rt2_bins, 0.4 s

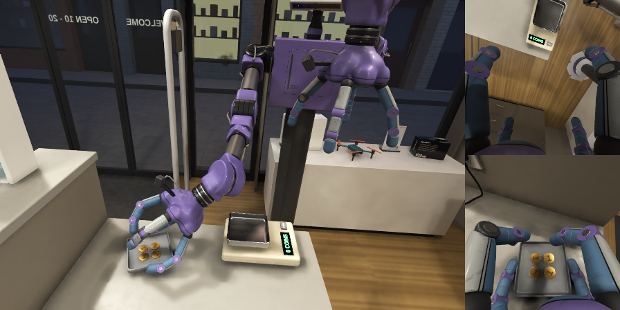R 879 -461 50, 40 -73 -55, -81 0 -59, 93, tips 0 -44 174, 32 0 171, 18 69 178, -69 -18 178. L 737 -10 346, 0 0 -100, -36 -93 0, 195, tips 0 110 179, 110 0 179, 0 -110 179, -110 0 179. Camera 1320 -184 544, -89 -11 -45, -14 99 4

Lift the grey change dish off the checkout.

0 129 126 151 140 135 128 153 128 128 128 128 128 128 128 128 128 128 128 128 128 128 128 128 128 128 0 128 128 128 128 128 128 128 128 128 128 128 128
